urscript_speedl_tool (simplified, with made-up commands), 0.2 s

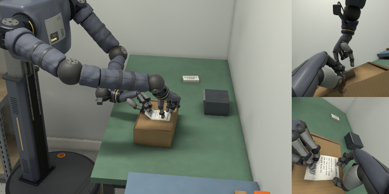R 101 876 1371, 2 100 3, 59 -4 81, 32, tips 15 23 124, 24 70 126, 6 71 125, -10 40 66, -21 39 60. L 24 884 1405, 73 55 -40, -59 81 5, 0, tips 15 -39 124, 24 -49 125, 7 -50 125, -10 -43 56, -22 -41 50. Base. Camera 1785, 1 50 86, 100 -2 0

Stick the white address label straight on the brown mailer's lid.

right: speedl(in_tool([0.021, 0.042, 0.023, 0.05, 0.00, 0.00]), a=5)
right: rq_move(160)
right: set_thumb([0.001, -0.016, 0.000])
right: set_index([-0.001, 0.014, -0.001])
right: set_middle([0.000, 0.014, 0.000])
right: set_ring([0.000, 0.000, 0.000])
right: set_little([0.000, 0.000, 0.000])
left: speedl(in_tool([0.000, 0.000, 0.000, 0.00, 0.00, 0.00]), a=5)
left: rq_move(255)
left: set_thumb([0.000, 0.000, 0.000])
left: set_index([0.000, 0.000, 0.000])
left: set_middle([0.000, 0.000, 0.000])
left: set_ring([0.000, 0.000, 0.000])
left: set_little([0.000, 0.000, 0.000])
set_base([0.000, 0.000, 0.00])
